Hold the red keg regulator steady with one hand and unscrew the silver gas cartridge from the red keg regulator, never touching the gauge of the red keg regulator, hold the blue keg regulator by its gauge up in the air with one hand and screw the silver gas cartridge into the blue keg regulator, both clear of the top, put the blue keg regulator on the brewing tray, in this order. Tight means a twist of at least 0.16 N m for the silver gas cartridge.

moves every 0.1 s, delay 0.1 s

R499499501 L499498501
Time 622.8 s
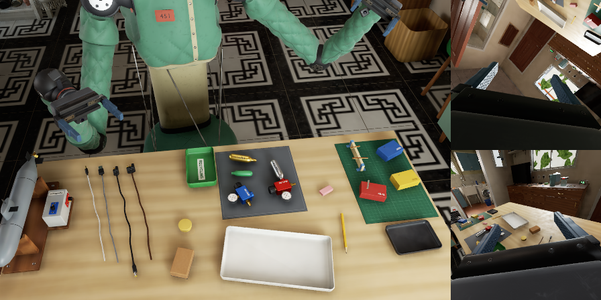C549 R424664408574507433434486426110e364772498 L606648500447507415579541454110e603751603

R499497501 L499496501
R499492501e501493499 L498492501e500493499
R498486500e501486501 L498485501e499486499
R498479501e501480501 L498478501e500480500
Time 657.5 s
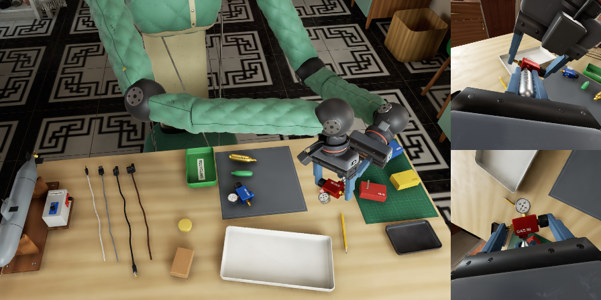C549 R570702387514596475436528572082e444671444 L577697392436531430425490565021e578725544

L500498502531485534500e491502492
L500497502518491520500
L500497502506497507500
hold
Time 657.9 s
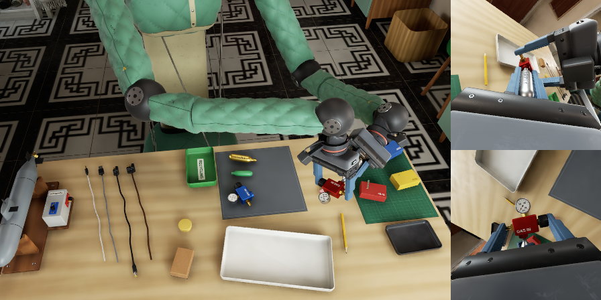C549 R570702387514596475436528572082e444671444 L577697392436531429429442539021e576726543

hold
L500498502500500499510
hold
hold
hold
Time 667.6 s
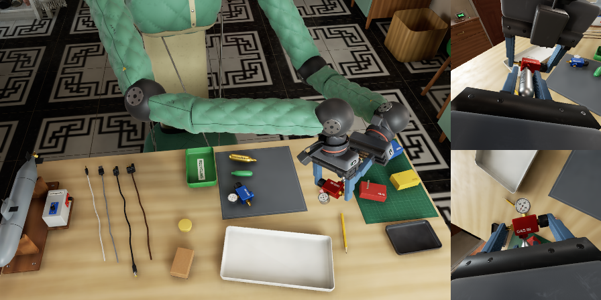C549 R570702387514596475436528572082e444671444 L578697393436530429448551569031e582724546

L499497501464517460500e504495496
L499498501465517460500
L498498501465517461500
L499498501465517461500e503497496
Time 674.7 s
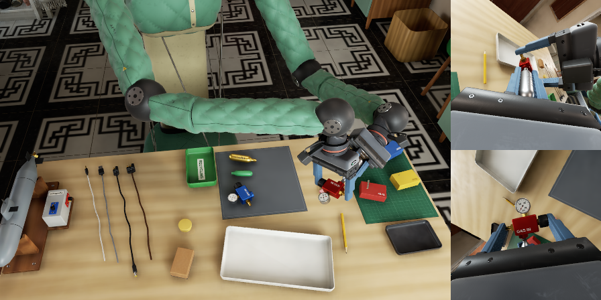C549 R570702387514596475436528572082e444671444 L577697393436530429429441539021e577726544

hold
hold
hold
L499498501492504492500
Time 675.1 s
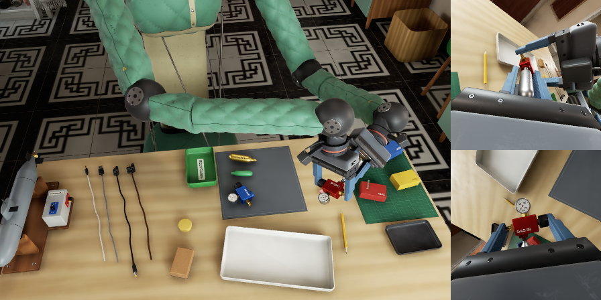C549 R570702387514596474436528572082e444671444 L577697393436531429429441539031e577726544

L500497502480510478500
L500497502471514468500
L499497501467515463500e506496498
L499498501466516462500
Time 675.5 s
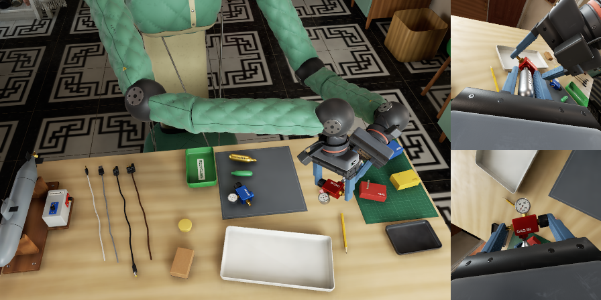C549 R570702387514596474436528572082e444671444 L578697393436530429424492565031e580725545

L499498501465517460500
L499498500464517460500e504495497
L498498501464517461500
L498498501464517460500
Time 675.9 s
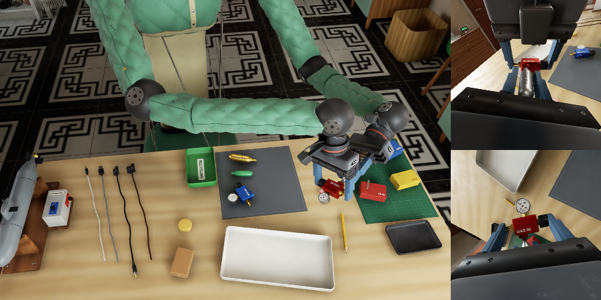C549 R570702387514596474436528572082e444670444 L577697393436531430459564565031e583723547

L500498501464517460500e504496497
L499498500464517460500
L498499500465517461500
L498498501464517460500e502497496
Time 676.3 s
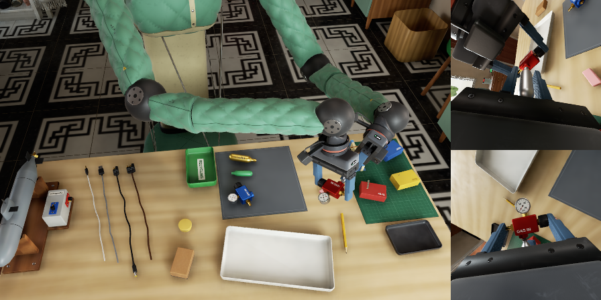C549 R570702387514596474436528572082e444670444 L578697393436531429520595524031e585722548

L499498501464517460500
L499498501464517461500
L499498501464518460500e502497495
L499498501465517461500
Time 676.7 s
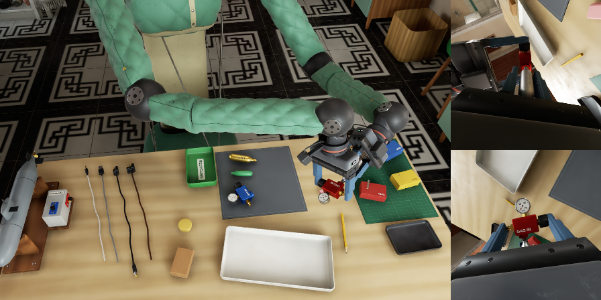C549 R570702387514596474436528572082e444671444 L578697393436531429568566468031e587721548

L498498500464517460500
L499498500464517461500e501498495
L498498501465517461500
L499498501464517460500
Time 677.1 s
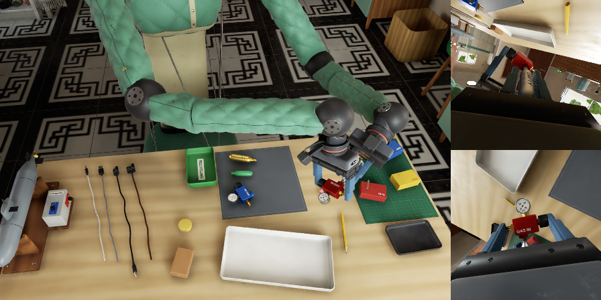C549 R570702387514596474436528572082e444671444 L577697393436531429573495432031e588720549

L499498501464517460500e500497495
L499498501464517461500
L498498500464518460500
L499498500464517460500e501498494
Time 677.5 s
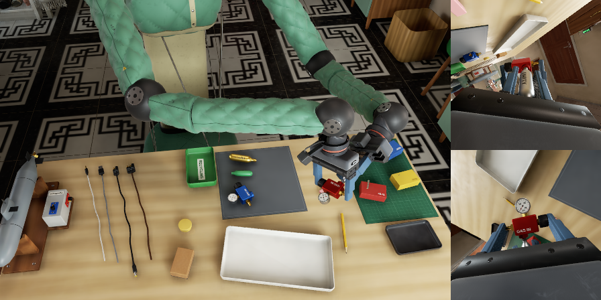C549 R570702387514596474436528572082e444670444 L577697393436531429531426440031e590719550

L499498501465517461500
L498499501465517461500
L499498501464517460500e499498494
L498498501468515464500
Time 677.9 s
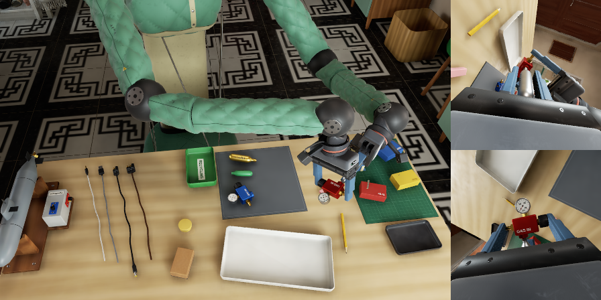C549 R570702387514596474436528572082e444671444 L577697392436531429469406487031e591719550

L498497501482508480500
L499498500
hold
hold
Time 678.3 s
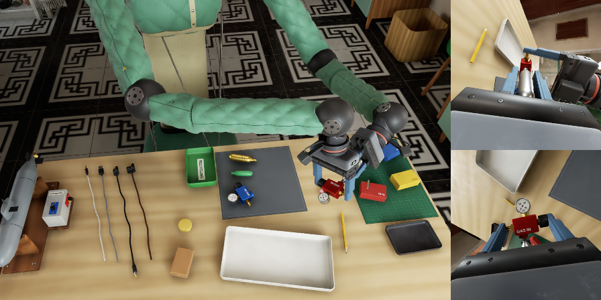C549 R570702387514596474436528572082e444671444 L577697392436531429453412504031e591719550

L499498501500500500469
hold
hold
hold
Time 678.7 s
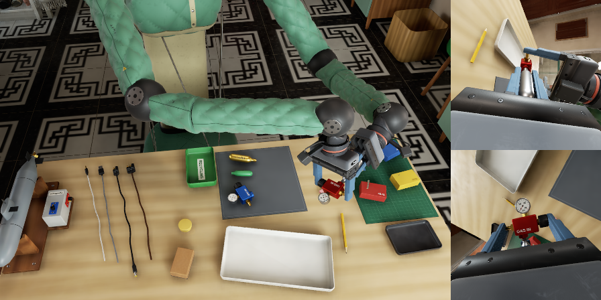C549 R570702387514596475436528572082e444671444 L577697392436530429453412504021e591719550

L499498501505498505500
L499498501518492519500
L499498501529486532500e495501492
L499498501534484538500
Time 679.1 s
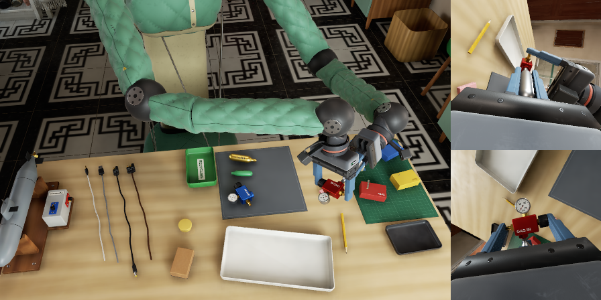C549 R570702387514596475436528572082e445671444 L577697392436531429477405479021e591719550

L498498501536483540500
L499497501535483540500e495501493
L499497501535483539500
L499497501535483540500e493503492
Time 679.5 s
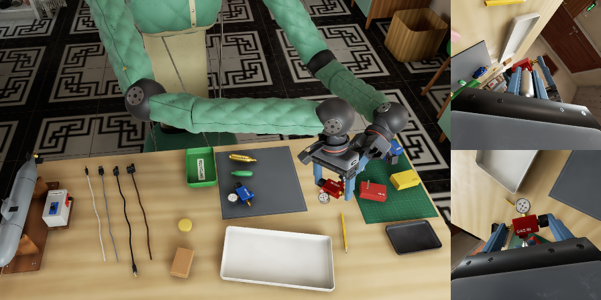C549 R570702387513596474436528572082e444670444 L577697392436531430538433436021e590719549

L499498501535483540500
L499498501535483540500
L499497501534483540500e493502493
L499497501534482539500
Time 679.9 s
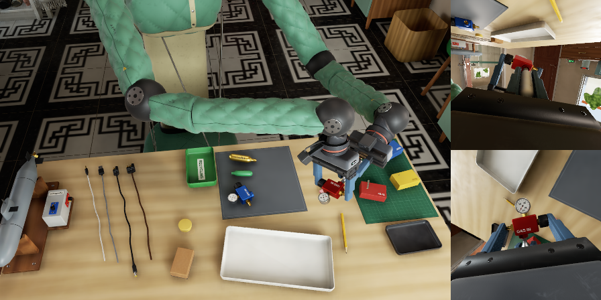C549 R570702387513596474436528571082e445670444 L577697393436531430574504433021e589720549

L499497501535482540500e492503493
L499497500535482539500
L499497500536481540500e492503492
L499497500534482539500
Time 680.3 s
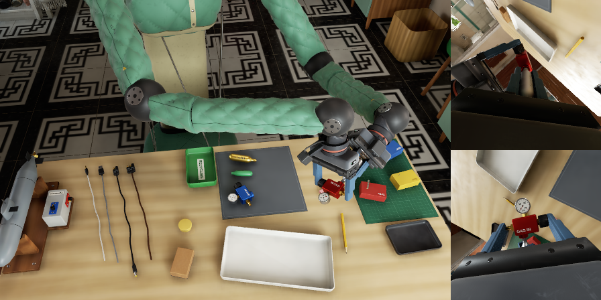C549 R570702387514596474436529571082e444671444 L577697393435532430564572474021e587721548

L499498500535481540500
L500498500535482539500e492503493
L500498501535481539500
L500498500535481538500
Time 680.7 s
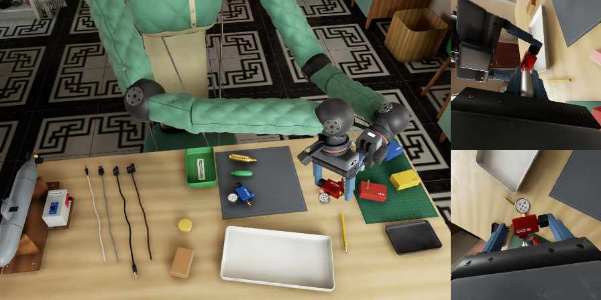C549 R570702387514596474436529571082e444671444 L577697393435531430511594531021e585722547

L499497500535482539500e492502492
R498497501500501500500 L500498500536482539500
L499498500536482539500e491503492
L500498501536482538500
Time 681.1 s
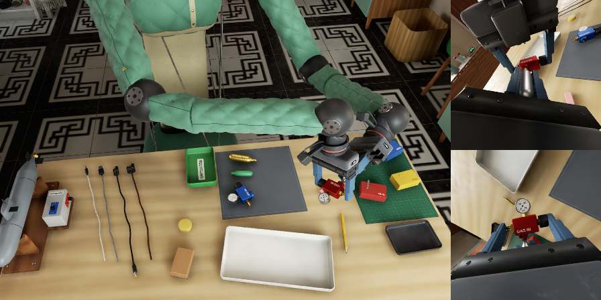C549 R570702387514596475436529571082e444671444 L577697393435530430453556568021e582723546

L500498502536482538500e492503493
L501498502536482539500
L501498502536482539500
L501498502537482539500e492501492
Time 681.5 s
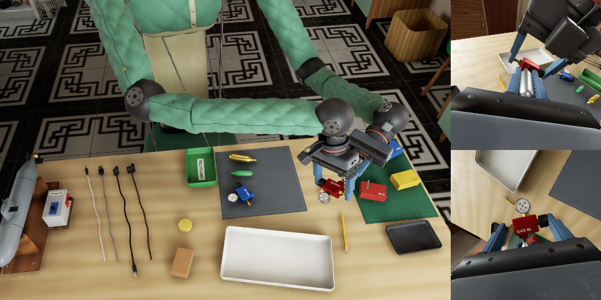C549 R570702387514596475436528571082e444671444 L578697393436530429424481562021e580725545

L501498502531485534500
L500498502519491520500
hold
hold
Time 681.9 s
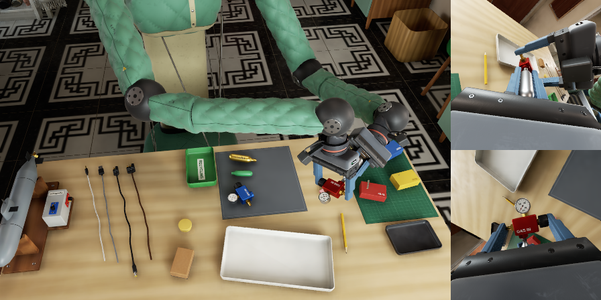C549 R570702387514596475436528572082e444671444 L578697393436530429429442539021e577726544

L499498501500500500500
hold
hold
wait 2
L499498502500500499510
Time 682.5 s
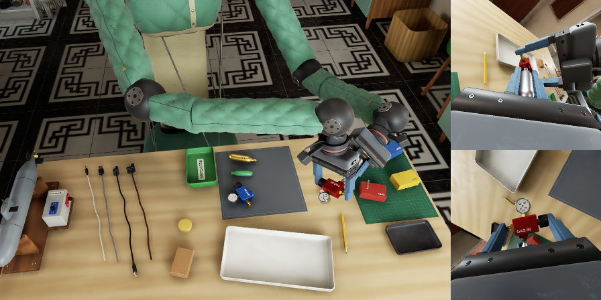C549 R570702387514596475436528572082e444671444 L578697393436530429429441539021e577726544

hold
hold
hold
L499498501492504491500
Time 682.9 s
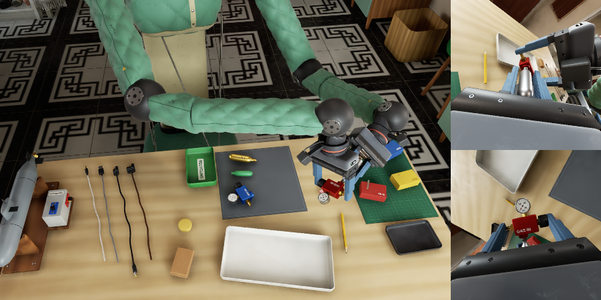C549 R570702387514596474436528572082e444671444 L578697393436531429429442539031e577726544

L500498501479510476500
L500498501469515465500e506495498
L499498501465517461500
L499498501464517460500
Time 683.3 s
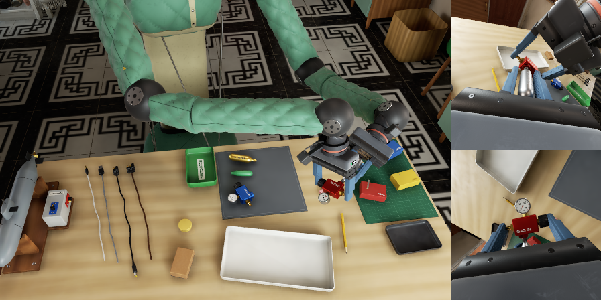C549 R570702387514596474436528572082e444670444 L578697393436531429425497566031e580724546

L499498501465517461500e505496497
L498498501464518460500
L498498500464517460500
L499498501464517460500e504496497
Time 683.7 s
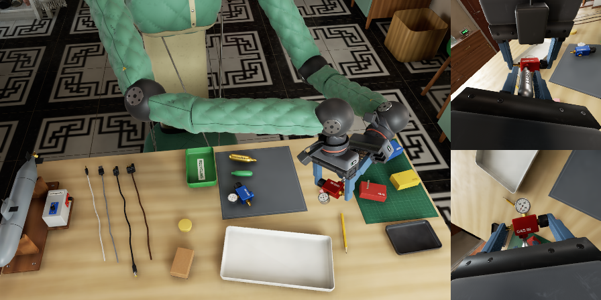C549 R570702387514596474436528572082e444671444 L578697393436531429462567564031e583723547

L499498501464517461500
L499498500464517461500
L499498500464517461500e503496496
L499498501465517461500
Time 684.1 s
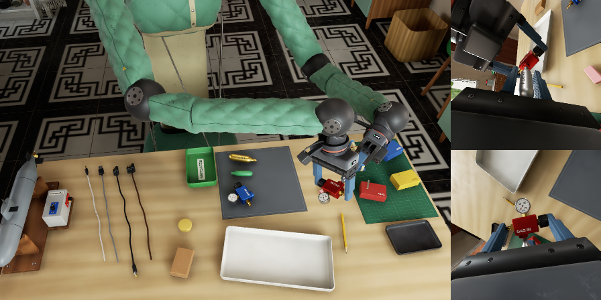C549 R570702387514596474436528572082e444671444 L578697393436530429523595520031e585722548

L499498501464517460500
L499498501464517460500e501498496
L498498501464517460500
L498498500465517461500
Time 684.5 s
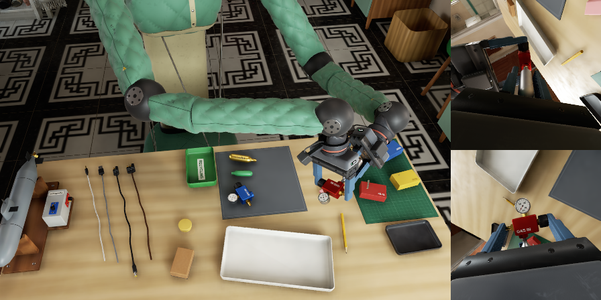C549 R570702387514596474436528572082e444671444 L578697393436531429570562464031e587721549

L499498500464517461500e501497495
L499499501464517460500
L498499501465517461500
L499498501464517460500e500498494
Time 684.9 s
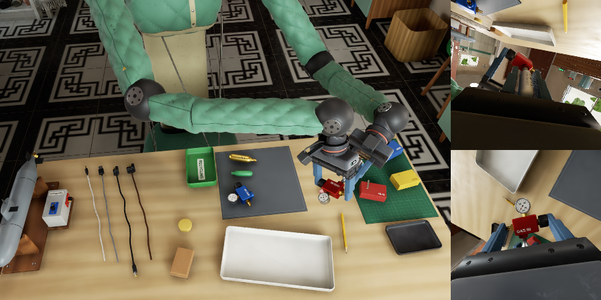C549 R570702387514596474436528572082e444670444 L577697393436531429572490431031e589720549

L499498501464517460500
L498498501464517460500
L499497500464517461500e500498494
L499498500471514468500
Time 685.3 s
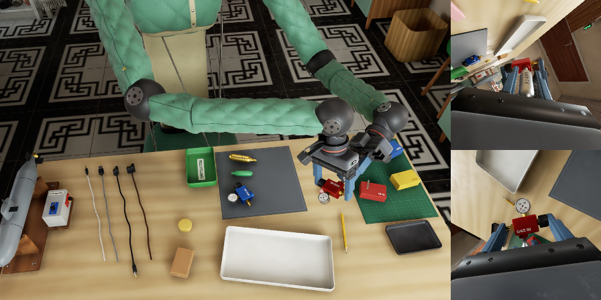C549 R570702387514596474436528572082e444671444 L578697393436530429528424442031e590719550

L498498501484508482500
L499498501
hold
hold
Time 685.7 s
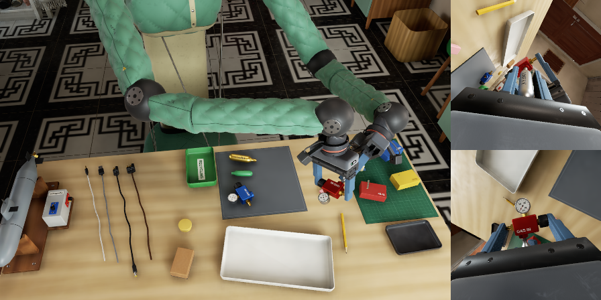C549 R570702387514596474436528572082e444671444 L578697393436531429512413452031e590719550

L498498501500500500469
hold
hold
hold
L499498501507497507500
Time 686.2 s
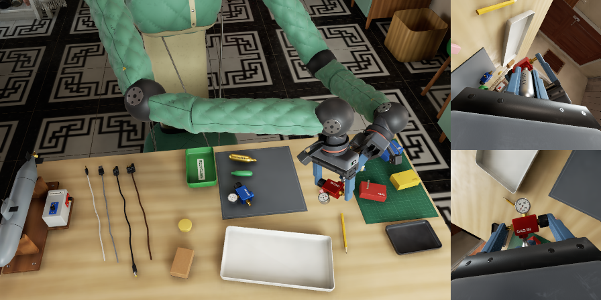C549 R570702387514596474436528572082e444671444 L577697393436531429512413452021e590719550

L499498501521490523500e496501493
L499498501531485535500
L499498501535483539500
L499497501535483539500e494501493
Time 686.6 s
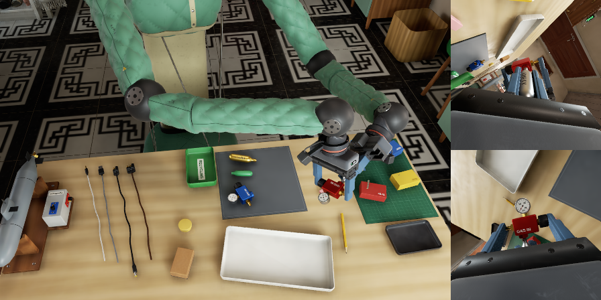C549 R570702387514596474436528571082e444671444 L577697393436531430548444432021e590720549

L499498501535483539500
L499498501536482540500
L499498501536482540500e494502493
L499497501536482540500
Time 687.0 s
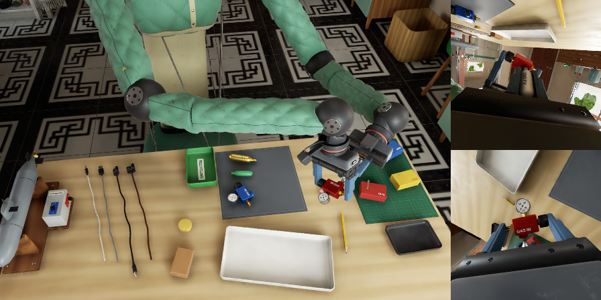C549 R570702387514596474436529571082e444670444 L577697393436531430577518438021e588720549

L499498500535483539500
L499498500535483539500e493502492
L499498501535482539500
L499497501535482539500
